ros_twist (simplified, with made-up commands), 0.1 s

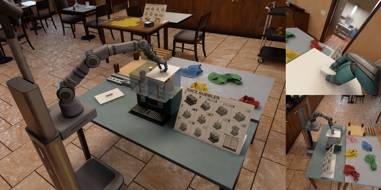R 544 -395 369, 31 2 -95, 3 -100 -1, 14, tips 13 25 105, 18 51 106, 3 52 106. Base. Camera -495 -1079 1005, 64 54 -55, 61 -79 -7

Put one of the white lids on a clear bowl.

twist: {linear: {x: 0.051, y: 0.016, z: -0.036}, angular: {x: 0.06, y: 0.08, z: -0.02}}
gripper: {position: 0.001}
thumb: {thumb_x: 0.000, thumb_y: 0.000, thumb_z: 0.000}
index: {index_x: 0.000, index_y: 0.000, index_z: 0.000}
middle: {middle_x: 0.000, middle_y: 0.000, middle_z: 0.000}
cmd_vel: {linear: {x: 0.000, y: 0.000}, angular: {z: 0.00}}
